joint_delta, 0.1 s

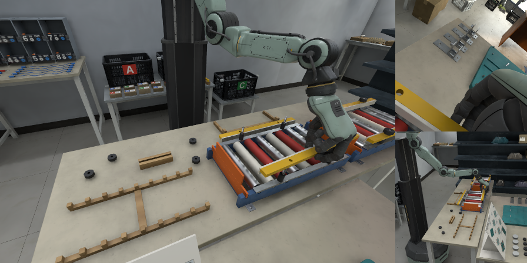R joints -39 34 59 -7 -64 15, 625 433 145, -12 -5 -99, 90 42 -13, 21, tips 20 35 149, 31 75 151, 8 76 150, -14 51 68. Torso joints 832. Base. Camera 1017 83 487, -81 0 -59, -1 100 2

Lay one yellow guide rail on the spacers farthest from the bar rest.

R496505481482513530485t503527491i497484495m499488495r500500500 B500500500
